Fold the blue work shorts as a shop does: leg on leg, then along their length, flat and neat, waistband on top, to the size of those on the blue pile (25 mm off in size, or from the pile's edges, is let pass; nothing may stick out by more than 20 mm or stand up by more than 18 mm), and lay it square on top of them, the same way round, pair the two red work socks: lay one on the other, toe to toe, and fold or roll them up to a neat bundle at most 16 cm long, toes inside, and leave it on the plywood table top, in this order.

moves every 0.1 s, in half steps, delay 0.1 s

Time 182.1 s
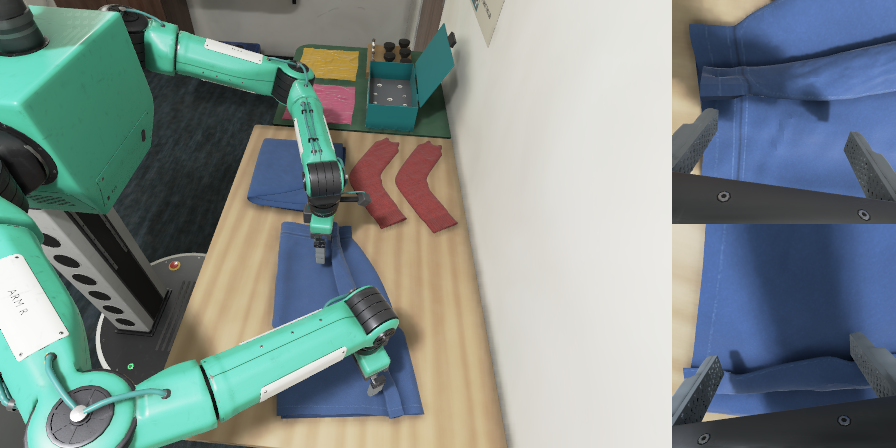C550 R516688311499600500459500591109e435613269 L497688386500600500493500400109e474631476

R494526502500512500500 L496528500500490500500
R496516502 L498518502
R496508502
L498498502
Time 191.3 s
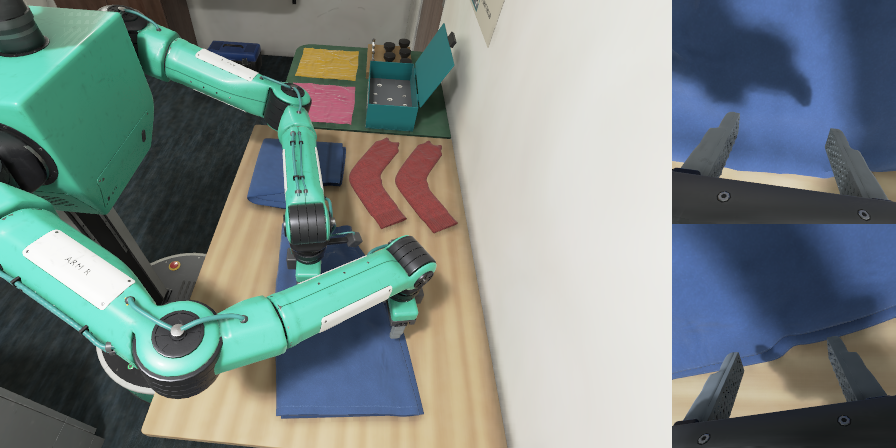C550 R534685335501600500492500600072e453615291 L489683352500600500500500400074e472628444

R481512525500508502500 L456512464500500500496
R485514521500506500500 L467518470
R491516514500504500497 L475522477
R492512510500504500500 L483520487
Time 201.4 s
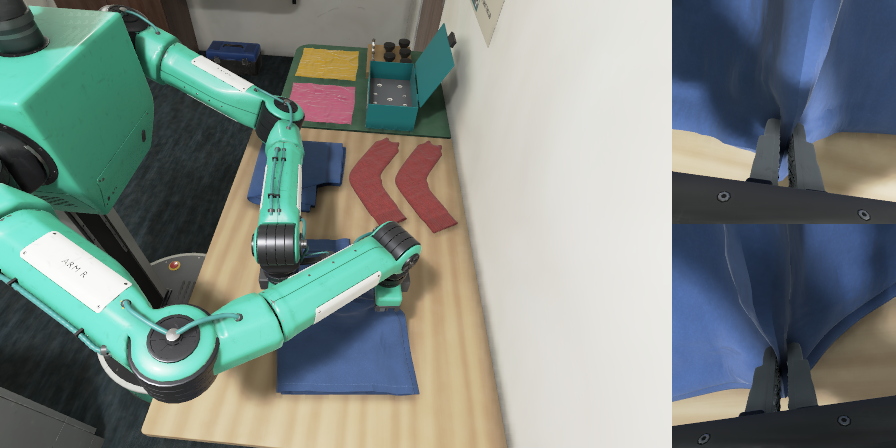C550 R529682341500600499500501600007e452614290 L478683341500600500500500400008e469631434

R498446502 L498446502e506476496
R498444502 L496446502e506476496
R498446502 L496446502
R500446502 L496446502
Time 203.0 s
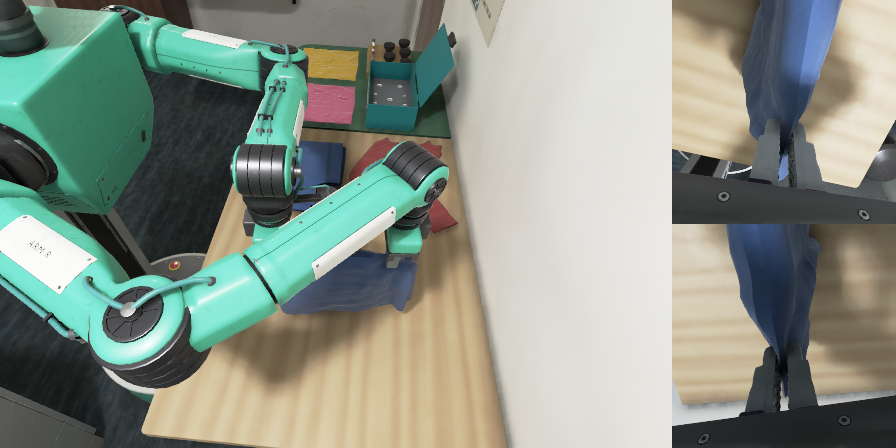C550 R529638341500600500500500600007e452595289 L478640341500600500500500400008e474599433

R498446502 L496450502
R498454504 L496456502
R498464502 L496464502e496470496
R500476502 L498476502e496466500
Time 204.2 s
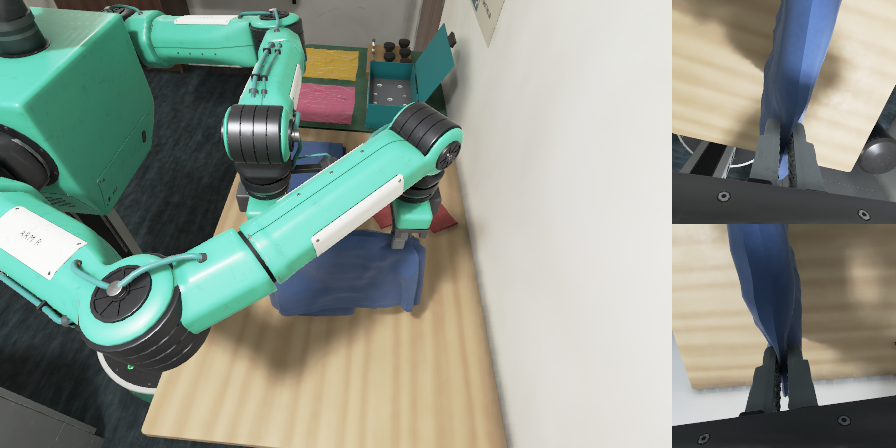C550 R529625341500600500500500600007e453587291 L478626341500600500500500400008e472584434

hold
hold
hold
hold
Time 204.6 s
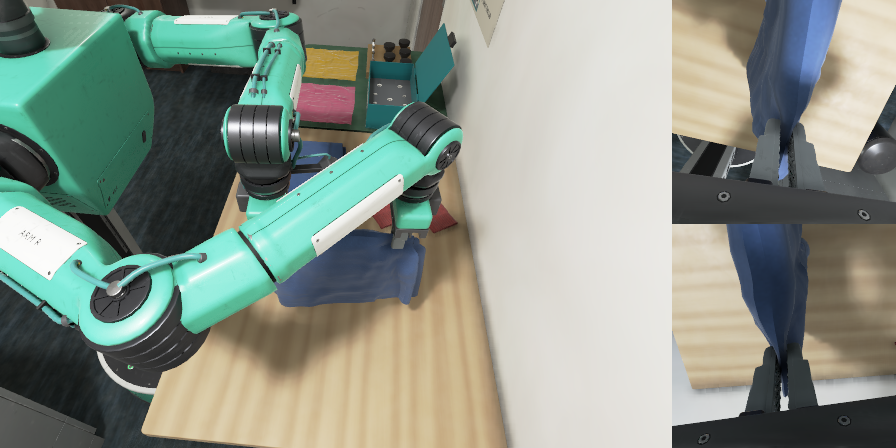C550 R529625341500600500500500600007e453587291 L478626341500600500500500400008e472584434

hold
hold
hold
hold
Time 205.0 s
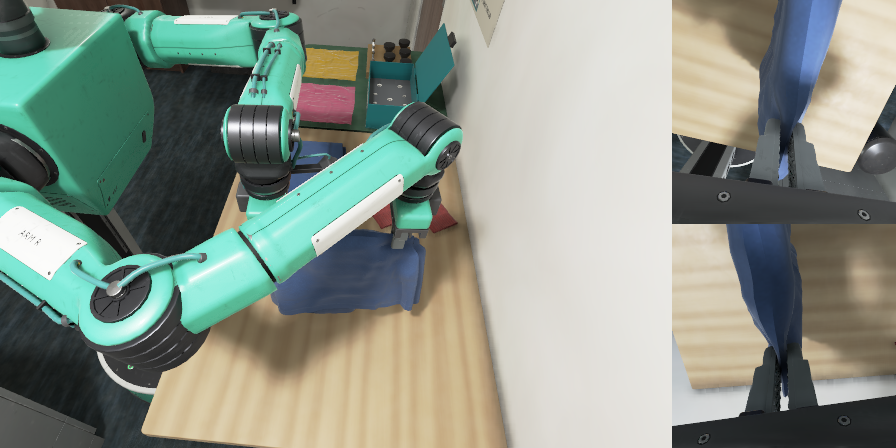C550 R529625341500600500500500600007e453587291 L478626341500600500500500400008e472584434

hold
hold
hold
B495503500
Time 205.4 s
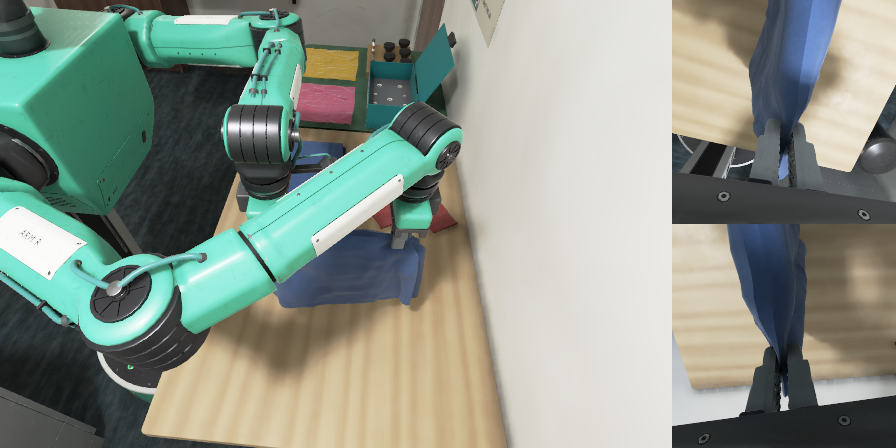C550 R529625341500600500500500600007e453587291 L478626341500600500500500400008e472584434

B485507500
B473513500
B462519500
B453524500
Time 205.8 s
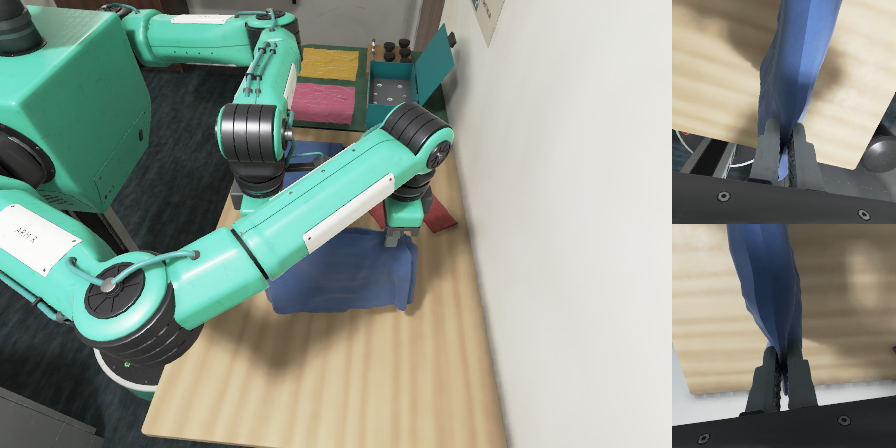C550 R522625345499600500500500600007e443587296 L472626345500600500500500400008e463584440

B447526500
L498498502 B443528500
B442529500
B443529499
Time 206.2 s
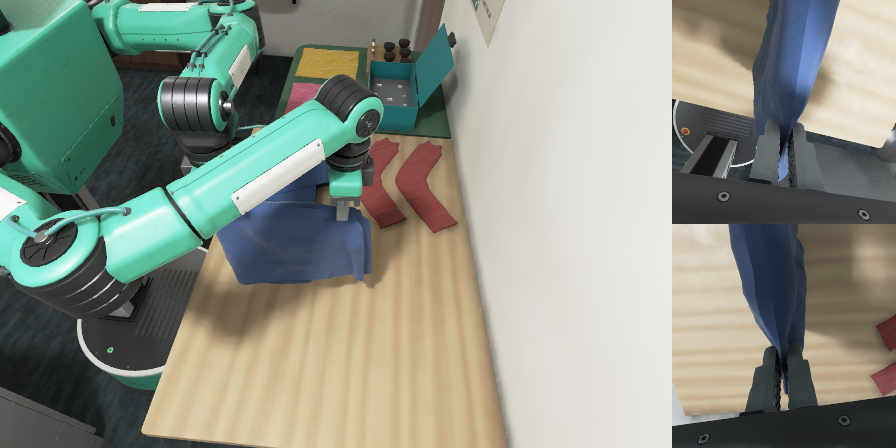C550 R500625359500600500500500600007e421587310 L449626359500600500500500400008e441584454

B447527499
B452524500
B460520500
B470515500
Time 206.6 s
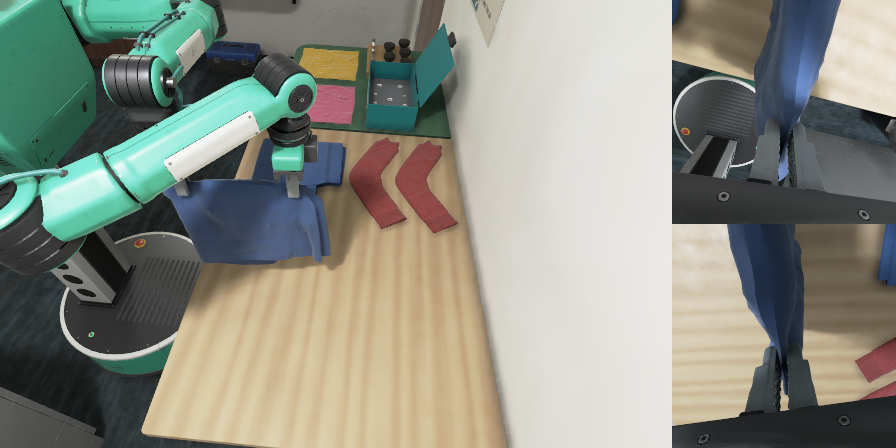C550 R481624371500600500500500600007e405587320 L430626371500600500500500400008e425584463

B482509500
B492503500
hold
hold
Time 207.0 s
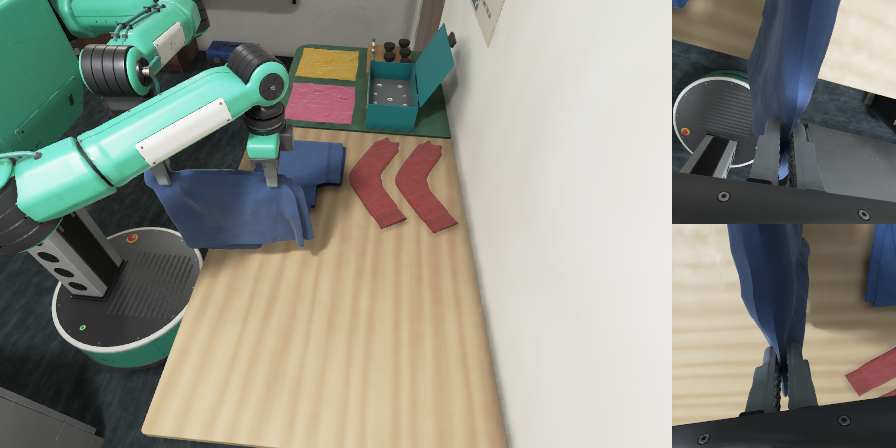C550 R473625376500600500500500600007e397587325 L422626376500600500500500400008e416584468

hold
hold
hold
hold
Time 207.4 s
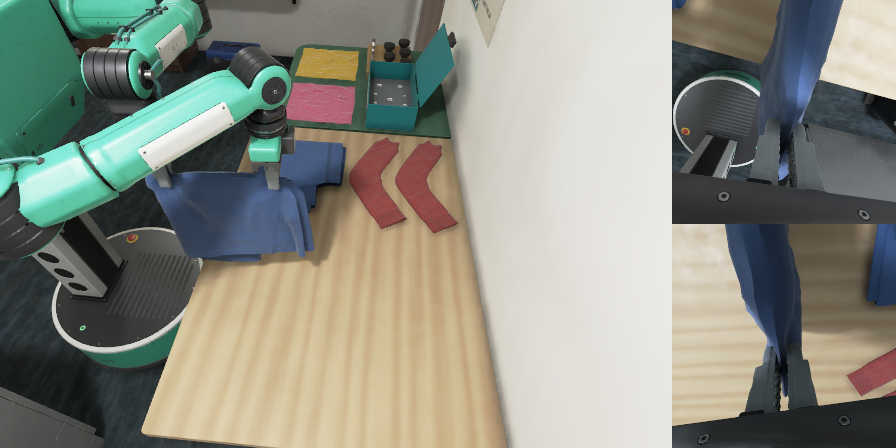C550 R473625375500600500500500600007e396587325 L422626375500600500500500400008e417584468

hold
hold
hold
hold
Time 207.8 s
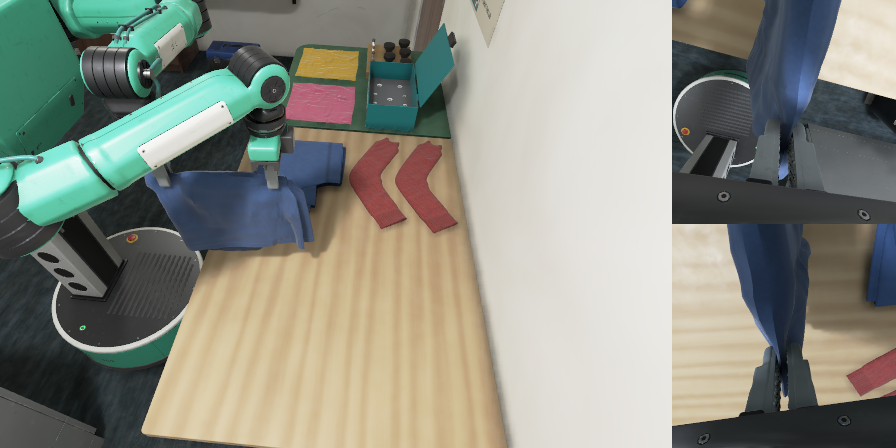C550 R473625375500600500500500600007e396587325 L422626376500600500500500400008e416584468

hold
hold
L498498502
hold
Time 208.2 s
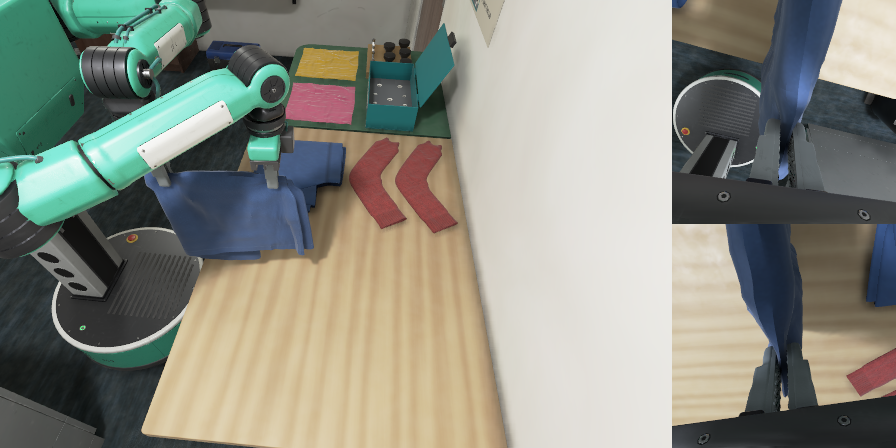C550 R473625375500600500500500600007e396587325 L422626376500600500500500400008e417584468

hold
hold
hold
hold
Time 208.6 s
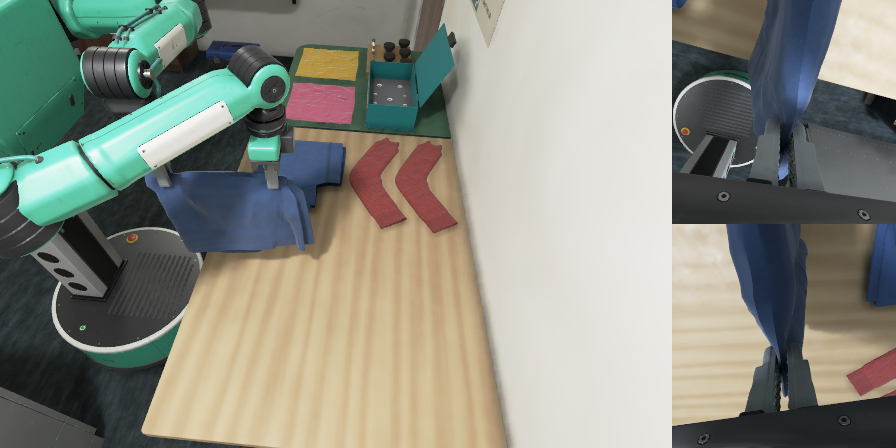C550 R473625375500600500500500600007e396587325 L422626376500600500500500400008e416584468

hold
hold
hold
hold
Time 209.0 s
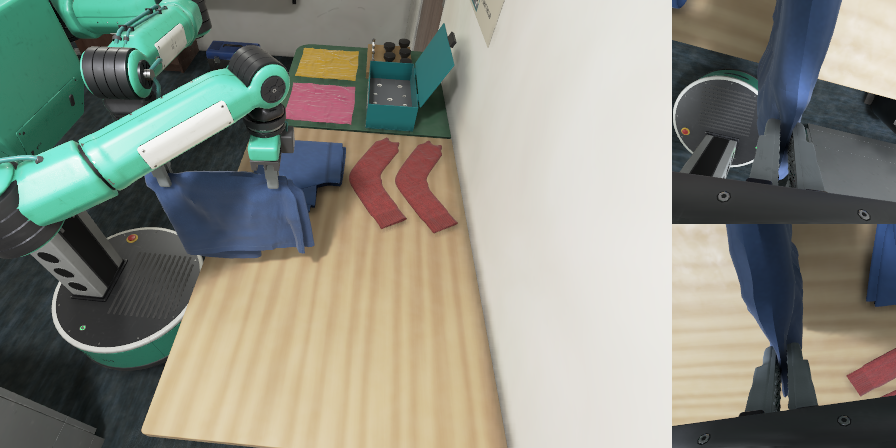C550 R473625375500600500500500600007e396587325 L422626376500600500500500400008e416584468

hold
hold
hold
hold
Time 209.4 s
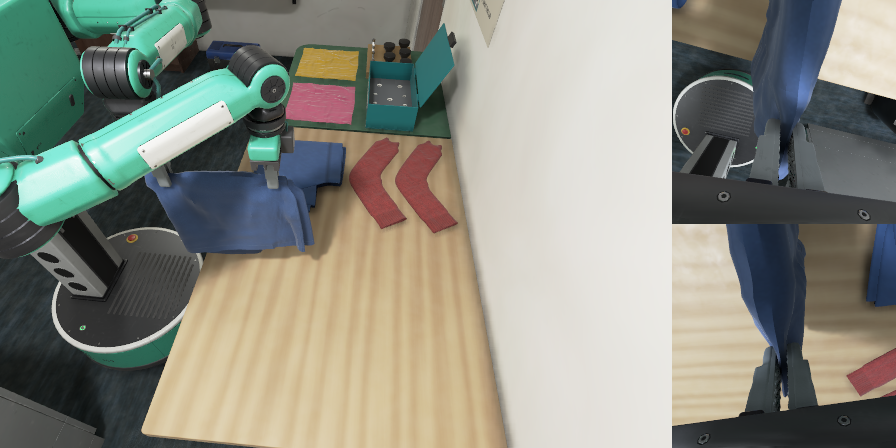C550 R473625375500600500500500600007e396587325 L422626376500600500500500400008e416584468

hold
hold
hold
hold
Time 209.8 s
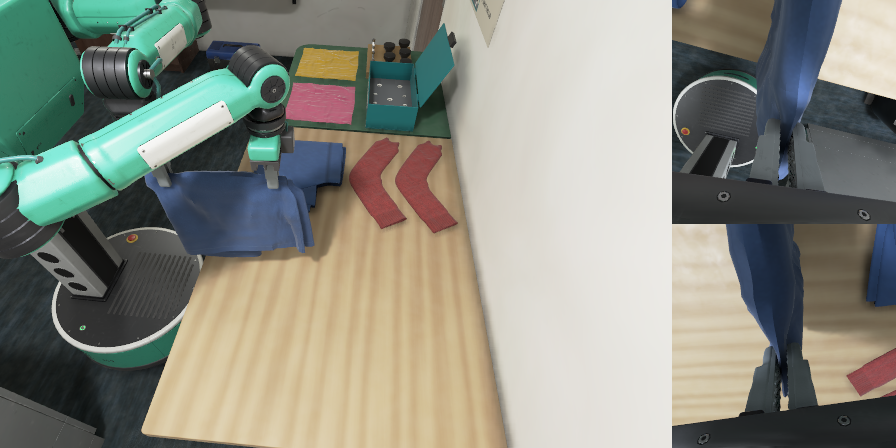C550 R473625375500600500500500600007e396587325 L422626376500600500500500400008e416584468

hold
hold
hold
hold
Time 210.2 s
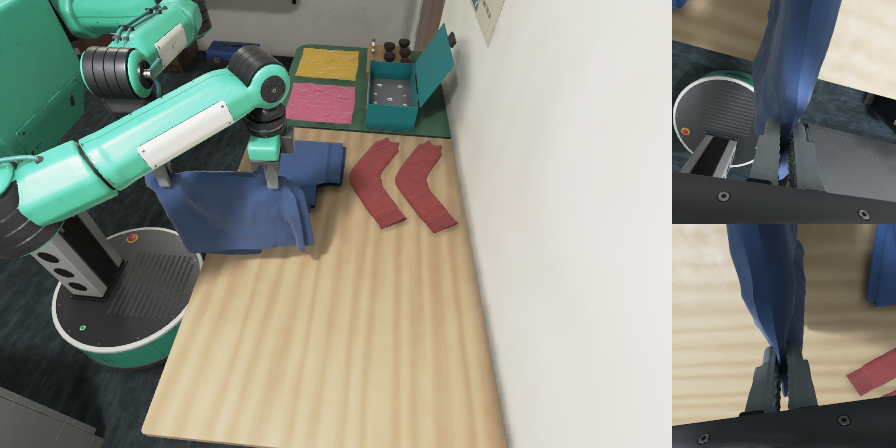C550 R473625375500600500500500600007e396587325 L422626376500600500500500400008e416584468

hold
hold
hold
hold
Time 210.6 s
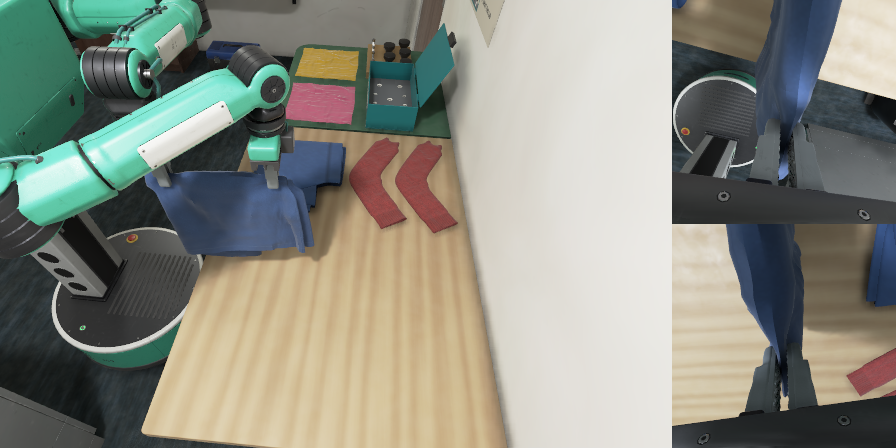C550 R473625375500600500500500600007e396587325 L422626376500600500500500400008e416584468

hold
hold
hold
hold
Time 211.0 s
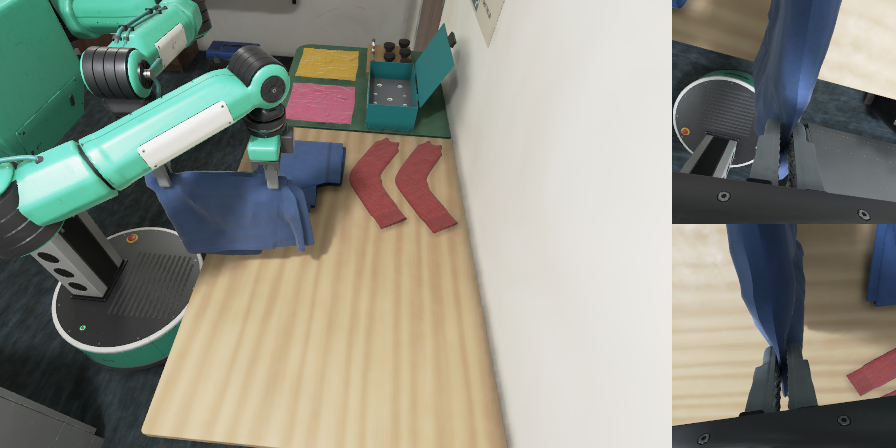C550 R473625375500600500500500600007e396587325 L422626376500600500500500400008e416584468

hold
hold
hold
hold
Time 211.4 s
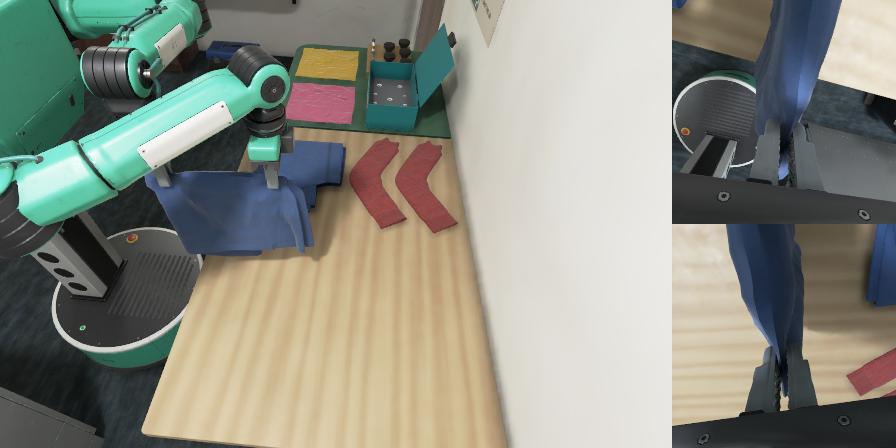C550 R473625375500600500500500600007e396587325 L422626376500600500500500400008e416584468

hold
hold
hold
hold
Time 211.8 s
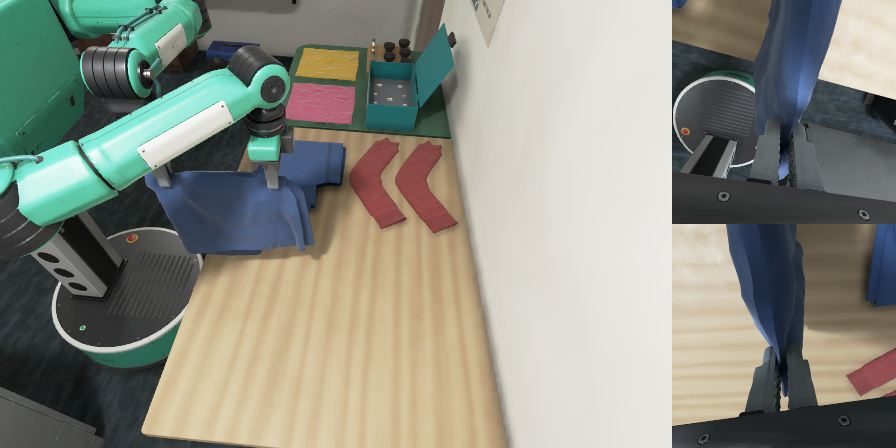C550 R473625375500600500500500600007e396587325 L422626376500600500500500400008e416584468

R500498502500502500500 L500496506500502500500
R504498504500504500500 L505496512500504500500
R512496505500508498500 L513496519500508500500
R520496509500512498500 L519498529500510500500
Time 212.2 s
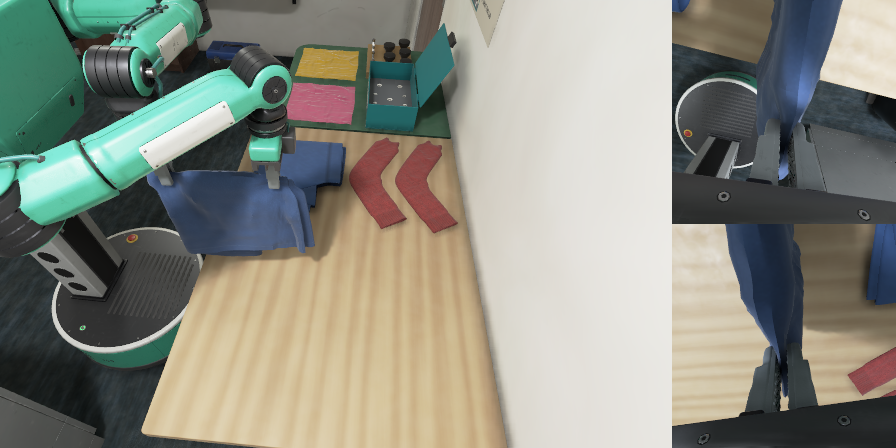C550 R474625376500600500502500600007e397587326 L423626377500600500498500400008e417584469

R528496509500516500500 L528496537500514500500
R533498511502518500500 L534496544502518500500
R535496510502520498500 L538496546502522500500
R535496512504522498500 L540498548504522500500
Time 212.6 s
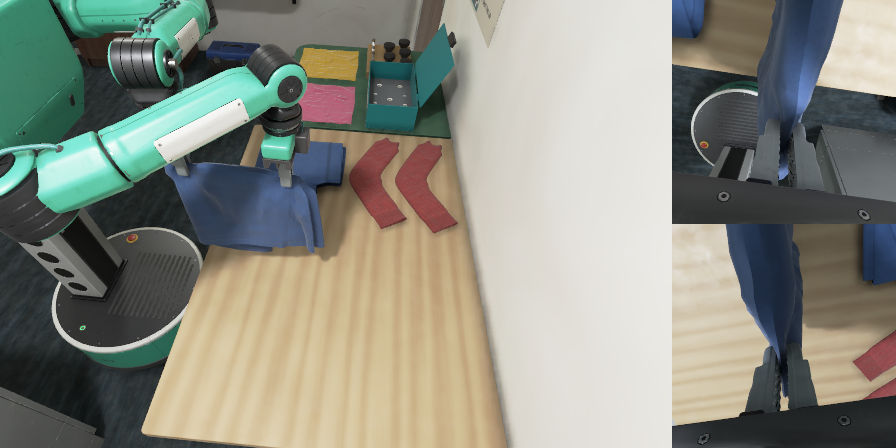C550 R481625377500600502516499599007e400587333 L431626385500600501484501401008e419585476

R535496512504522498500 L540496548504522500500
R535498512504522498500 L540496548504522500500
R533496513504520498500 L542496548504520498500e505496528
R531496515504520496500 L542496550504520498500e503492532
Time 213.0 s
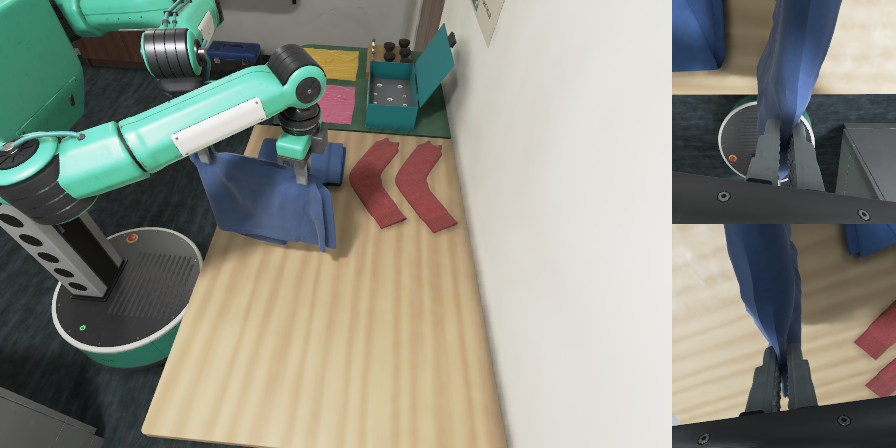C550 R489625379501600505531495595007e404587340 L441626395501600504469504405008e421585483

R529496515504522496500 L540496550504522498500
R527496515504522498500 L540496550504522498500
R527496515504522498500 L542496550506522498500
R525496517504520496500 L542496550506520498500
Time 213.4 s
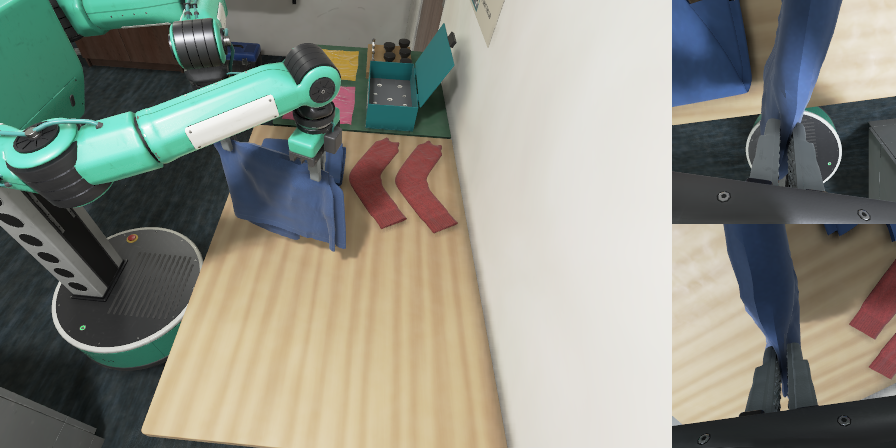C550 R495624382503600507545492589007e406587348 L450626405504600506455507411008e422584490

R525496517504522496500 L542496548506520498500
R523496517506522496500 L542496550506522498500
R521496521506522496500 L540496550506522496500
R519498519504522496500 L540496550504522496500
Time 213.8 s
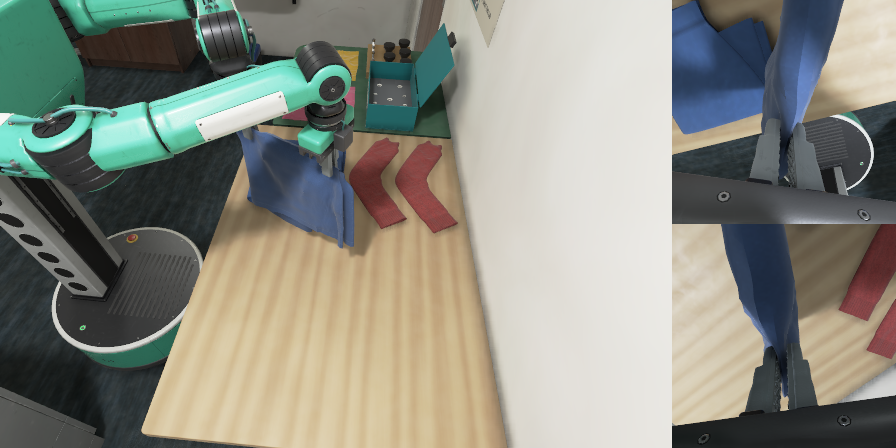C550 R501624385507599510556488582007e408586353 L459626414506599509444511418008e422584494

R517496521504522494500 L540496550504522496500
R517496521506520494500 L540498550506520496500e499494524
R515496521506520494500 L540498550506520496500
R513498523506522494500 L540496550506522496500
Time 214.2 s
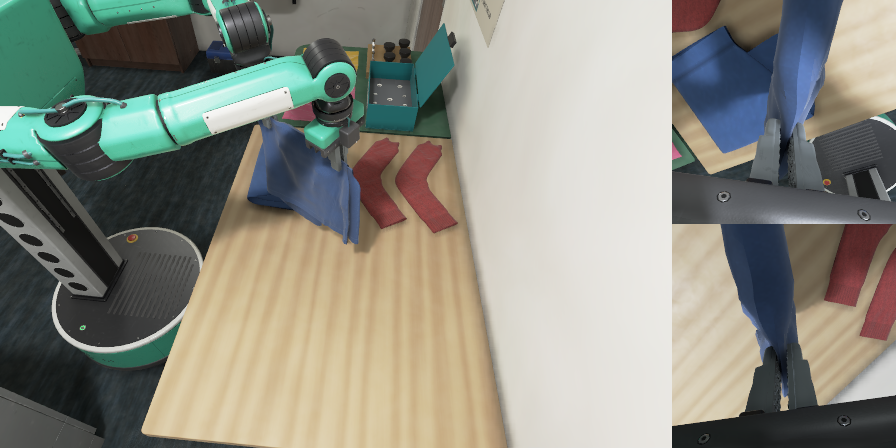C550 R506624390512598513568482571007e409586360 L469625425511599511431516429008e422583502

R511498526506522494500 L540496552506522494500
R509498526504522494500 L540496550506520494500
R509496526504522494500 L538496550504520494500
R507496528506520494500 L538496550504522494500
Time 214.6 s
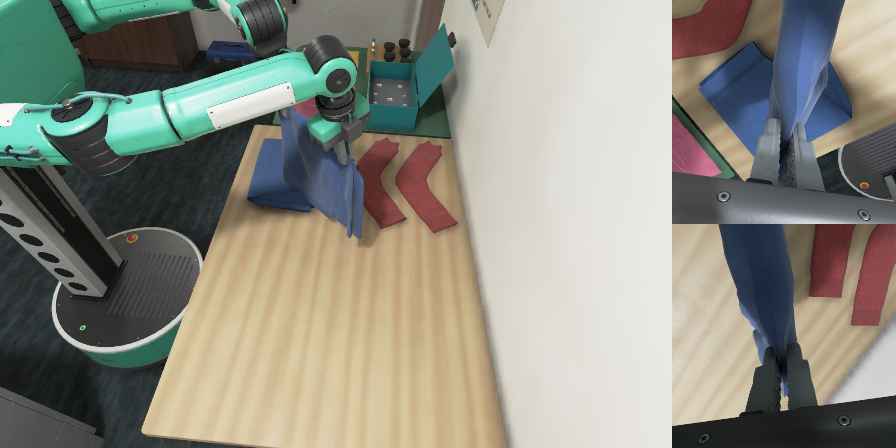C550 R509624395518597513577478560007e410586362 L477625434516598513423521439008e422583507

R505496530506520492500 L538496550504522494500
R505498530504522492500 L538496550506522494500e495496526
R505498532504522492500 L536496550506522492500
R502496534506520492500 L538496550504522492500
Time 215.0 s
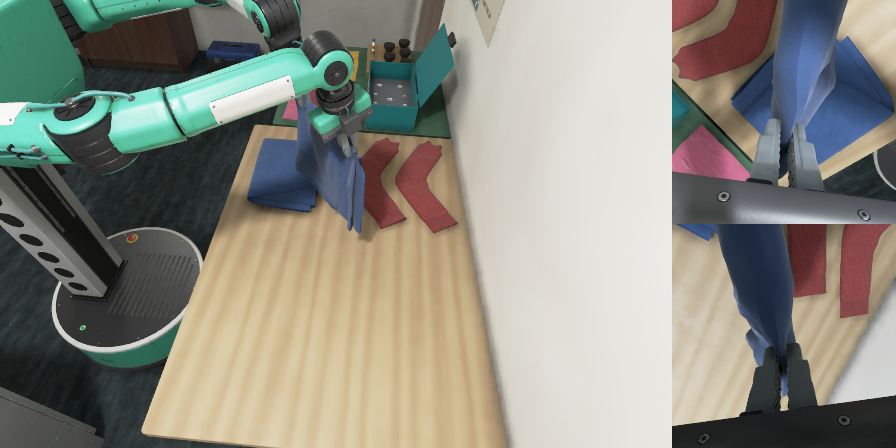C550 R511624401525596513584472547007e410587363 L486625445523597513416526453008e421583514

R502496534504520492500 L536496550504520492500
R502496534504522492500 L536496550504520492500
R500496538504522492500 L536496550504522492500
R500496536504522490500 L536496550504522492500
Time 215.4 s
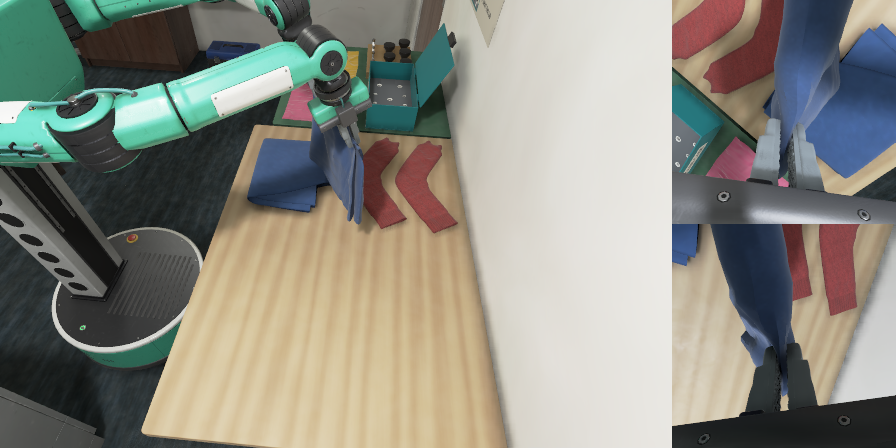C550 R513624408532594512588466533007e410587364 L495625456530595511411532467008e420583521

R500496538504520490500 L534496548504520490500
R498496538504520490500 L534496548502520490500e493506528
R498496540504520492500 L534496548502522490500e493502526
R498496540502522490500 L534496548502522490500
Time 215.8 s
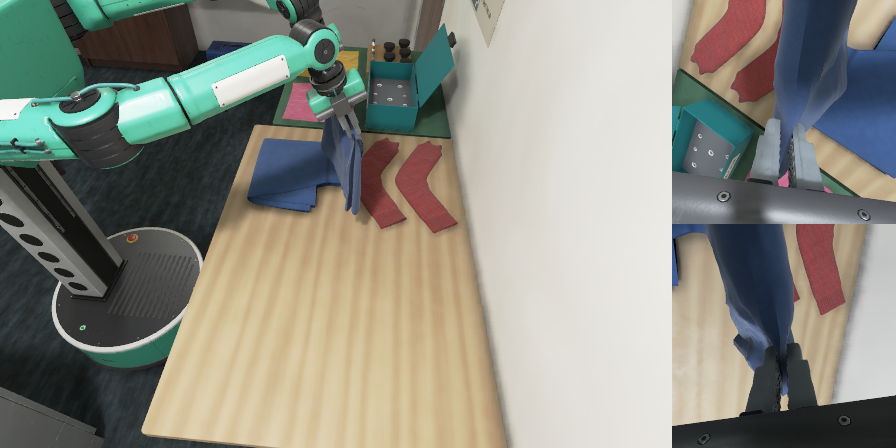C550 R513624416540591508589459519007e410587366 L503625466537593507409538481008e418584529

R496496542502522490500 L534496546502522490500
R496496542502520490500 L534496546502520490500
R496496542502520490500 L532496545502520490500
R496496540502520490500 L532496543502520490500
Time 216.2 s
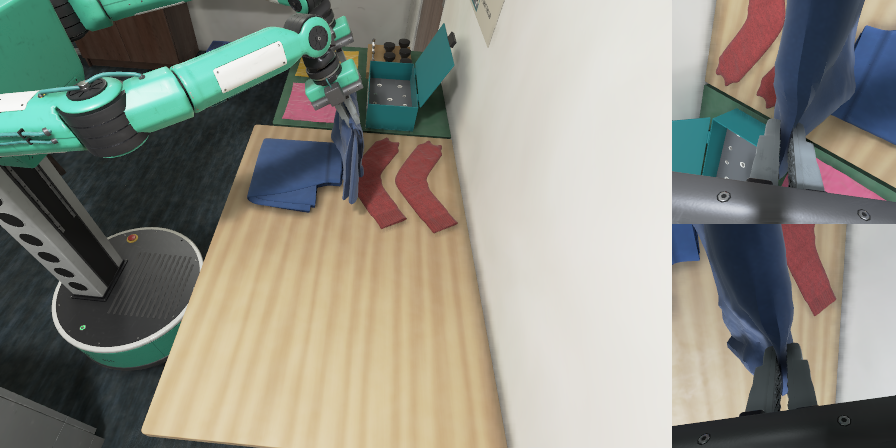C550 R514624426547588502588453505007e410586371 L511625476544590502410544495008e416586535

R496496536502518490500 L528494535500518492500
R497496528500514492500 L519494527500514492500
R497496518500510496500 L513496517500510494500
R494496508500506498500 L506498510502506496500
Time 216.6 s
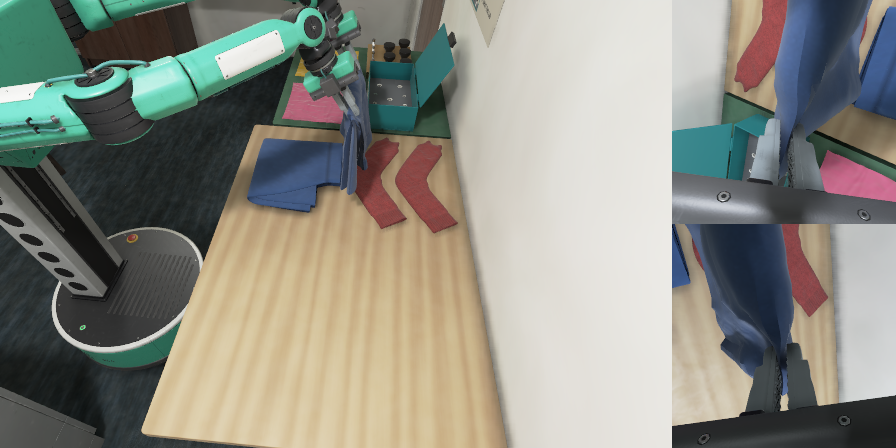C550 R514624433552585496585448495007e410585378 L517625484549587496413549505008e415588540

R496498502
hold
hold
hold
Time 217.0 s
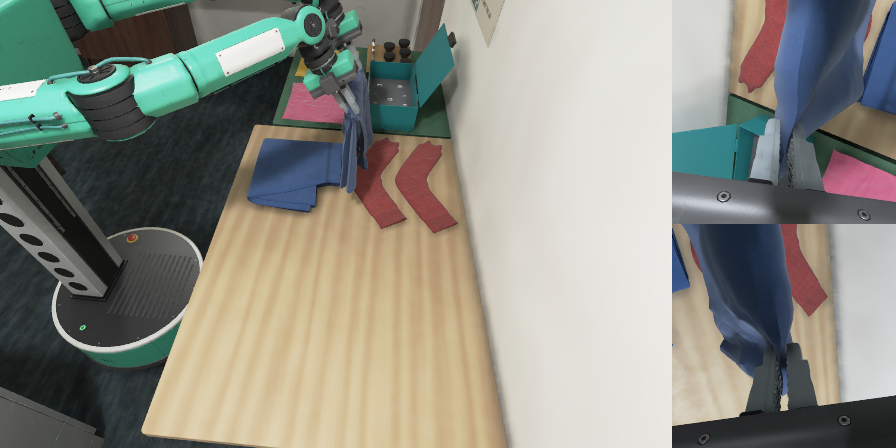C550 R514624434552585495585447493007e410585380 L518625484549587496413550507008e414589541

hold
hold
R494496494 L496494496
R492496492 L494494494
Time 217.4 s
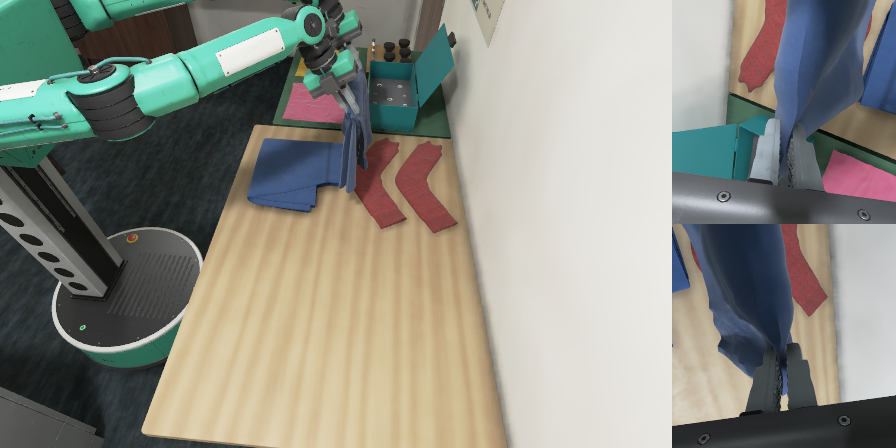C550 R514624434552585496585447493007e410585380 L518625485549587496413550507008e414589541

hold
hold
hold
hold
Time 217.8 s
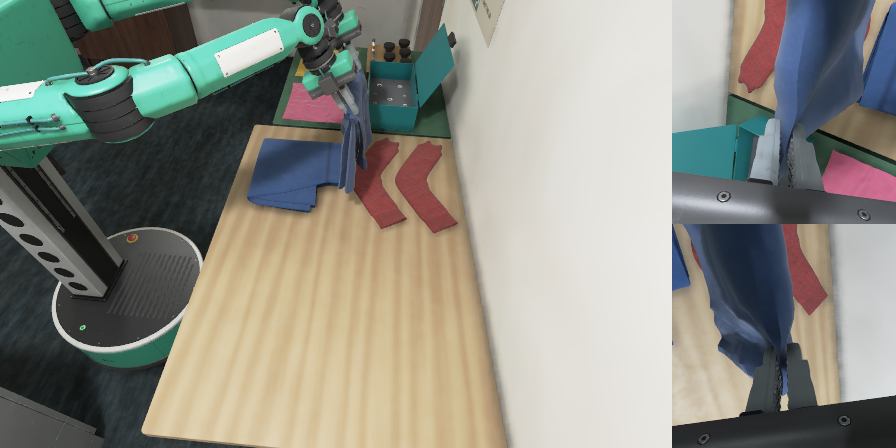C550 R513624434552585495585447493007e410585379 L518625484550587496413550507008e414588541

hold
hold
hold
hold
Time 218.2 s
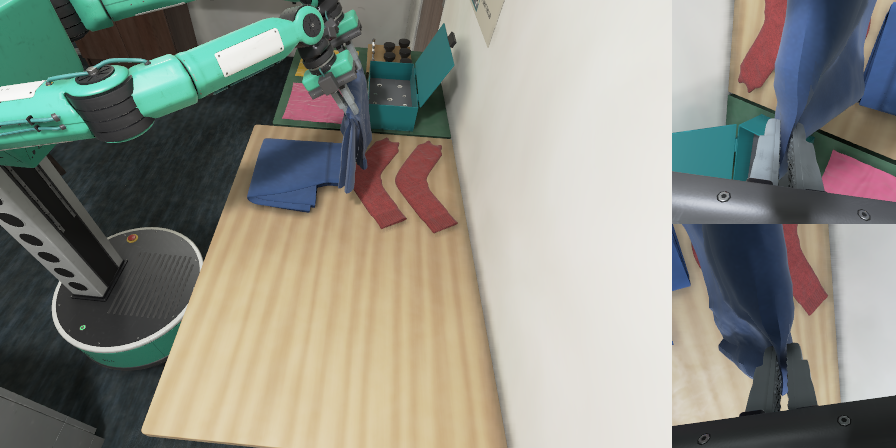C550 R513624434552585496585447493007e410585379 L518625484549587496413550507008e414588541

hold
hold
hold
hold
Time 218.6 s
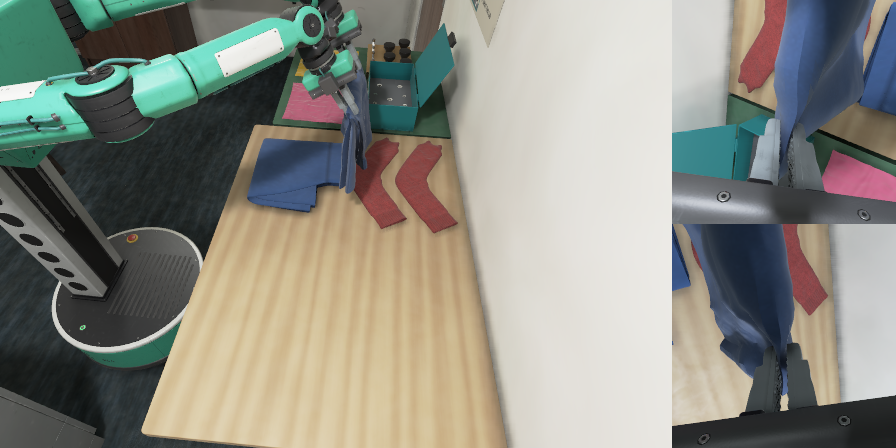C550 R513624434552585495585447493007e410585379 L518625484549587496413550507008e414588541

hold
hold
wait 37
R496500496 L498498498500502500500
R496504496502502498500 L498502498
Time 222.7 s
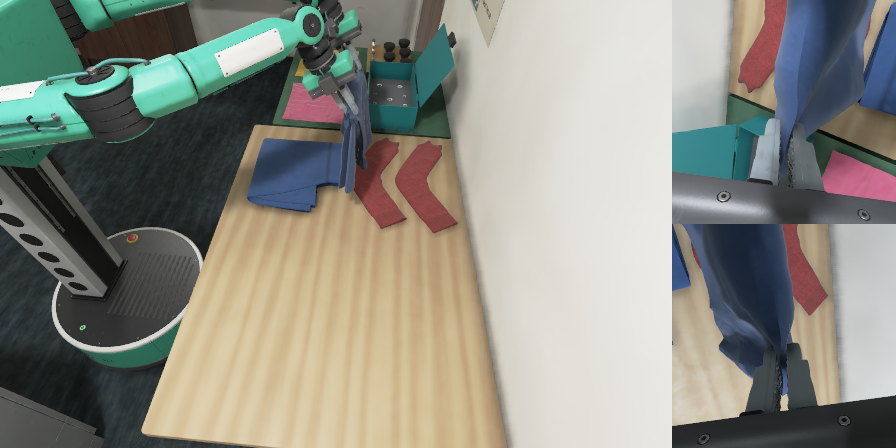C550 R513624434552585495585447493007e410585379 L518625484549587496413550507008e414588541

R496508496 L496508496
R496514496 L496512496
R496520496 L496518496
R496524494 L496522496e502506496
